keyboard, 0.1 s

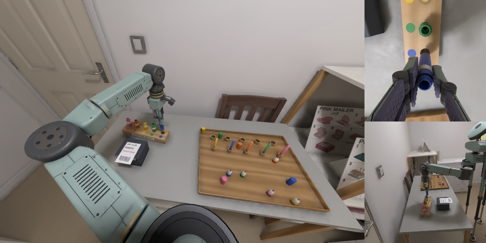R -116 433 494, 0 100 0, 29 0 96, 20. Base. Camera 580, 0 67 74, 100 0 0

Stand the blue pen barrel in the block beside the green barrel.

> f8 x5
